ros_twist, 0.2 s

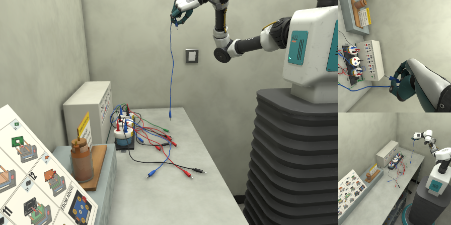R 430 -395 532, 41 -49 -77, 85 51 14, 0, tips 18 38 109, 18 58 110, 7 46 62, -10 43 56, -22 42 51. Base. Camera 600 789 512, -11 -94 -33, -99 12 0

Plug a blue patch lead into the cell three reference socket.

twist: {linear: {x: 0.028, y: 0.032, z: -0.004}, angular: {x: 0.02, y: -0.25, z: -0.11}}
gripper: {position: 0.000}
thumb: {thumb_x: 0.000, thumb_y: 0.000, thumb_z: 0.000}
index: {index_x: 0.000, index_y: 0.000, index_z: 0.000}
middle: {middle_x: 0.000, middle_y: 0.000, middle_z: 0.000}
ring: {ring_x: 0.000, ring_y: 0.000, ring_z: 0.000}
little: {little_x: 0.000, little_y: 0.000, little_z: 0.000}
cmd_vel: {linear: {x: 0.000, y: 0.000}, angular: {z: 0.00}}
